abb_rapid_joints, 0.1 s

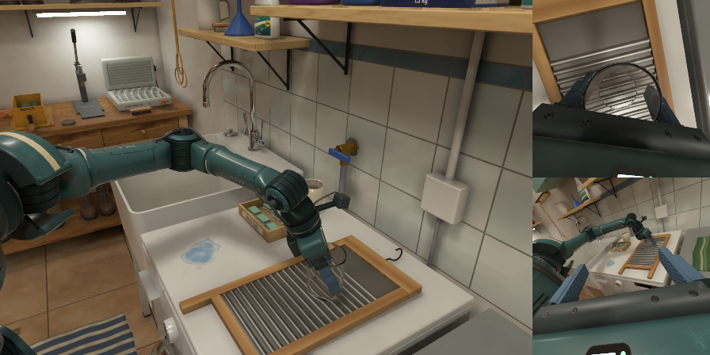R joints 25 31 10 137 -73 74 -7, 330 -114 1163, 19 98 -7, 97 -19 -15, 110. L joints 77 64 -80 94 -115 73 51, 557 396 914, 40 13 -91, 31 -95 0, 79. Torso joints 363. Camera 604 -230 1419, -25 87 -43, 96 27 -1
T_ROB_R: MoveAbsJ [25.2,31.3,10.0,137.1,-73.2,74.4,-6.7], vmax, fine, tool0;
T_ROB_R: g_MoveTo 110.0;
T_ROB_L: MoveAbsJ [77.3,63.7,-79.6,93.6,-114.8,72.6,50.7], vmax, fine, tool0;
T_ROB_L: g_MoveTo 79.0;
Set_torso [363.4];

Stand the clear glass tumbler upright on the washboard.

T_ROB_L: MoveAbsJ [77.3,63.7,-79.6,93.5,-114.8,72.5,50.6], vmax, fine, tool0;
T_ROB_L: g_MoveTo 97.0;
